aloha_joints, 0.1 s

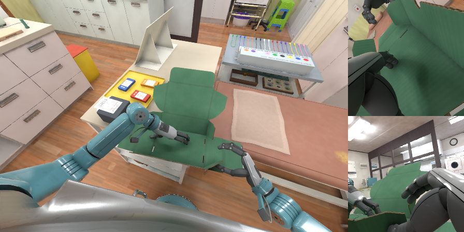R joints -10 52 -36 114 26 25 50, 339 -125 69, 24 89 -38, 85 0 53, 54, tips 14 12 124, 21 80 126, 5 80 126. L joints 22 24 -31 108 56 -78 -52, 396 91 -4, 8 -2 -100, -5 100 -2, 96, tips 15 37 105, 21 -130 107, 4 -131 108. Torso joints 287. Base. Head 12 54. Camera 146 15 553, 57 12 -81, 21 -98 0
[0.382, 0.426, -0.541, 1.882, 0.971, -1.354, -0.901, 1.00, 0.015, 0.037, 0.105, 0.021, -0.130, 0.107, 0.004, -0.131, 0.108, -0.182, 0.915, -0.625, 1.992, 0.462, 0.429, 0.878, 0.56, 0.014, 0.012, 0.124, 0.021, 0.080, 0.126, 0.005, 0.080, 0.126, 0.287, 0.000, 0.000, 0.000, 0.208, 0.944]

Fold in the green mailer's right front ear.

[0.385, 0.425, -0.555, 1.864, 0.956, -1.363, -0.904, 1.00, 0.015, 0.035, 0.106, 0.021, -0.130, 0.107, 0.006, -0.120, 0.114, -0.018, 0.868, -0.721, 1.967, 0.429, 0.332, 0.922, 0.54, 0.015, 0.013, 0.125, 0.021, 0.080, 0.126, 0.005, 0.080, 0.126, 0.287, 0.000, 0.000, 0.000, 0.208, 0.944]
